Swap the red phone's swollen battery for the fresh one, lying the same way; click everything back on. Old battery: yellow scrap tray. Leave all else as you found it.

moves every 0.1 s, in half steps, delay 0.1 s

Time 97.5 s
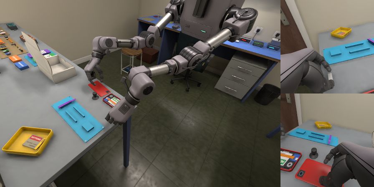C542 R446619403529592474426505433020t515522625i523570626m505543574r489540566l473538560e517577476 L478622343468591528552493585011t515472624i522435626m505457574r489460566l473463560e569570402

hold
hold
hold
hold
L497500499
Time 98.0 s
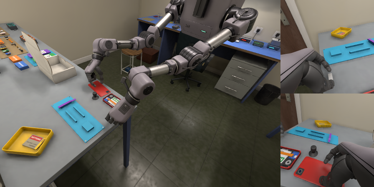C542 R446621403529592474426505433020t515522625i523570626m505543574r489540566l473538560e517577476 L478622343468591528552493585011t515472624i522435626m505457574r489460566l473463560e569570402

hold
hold
hold
R502502499
Ri500501500
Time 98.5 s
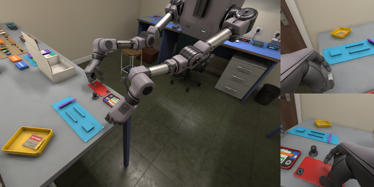C542 R446621403529592474426505433020t515522625i523570626m505543574r489540566l473538560e517577476 L478622343468591528552493585011t515472624i522435626m505457574r489460566l473463560e569569402

R500502500t500496500i500505500 L500508500
R500502500t501493500i501508500 L500518500
R500504500t500490500i501510500 L500520500
R500504500t500492500i501508500 L500514500
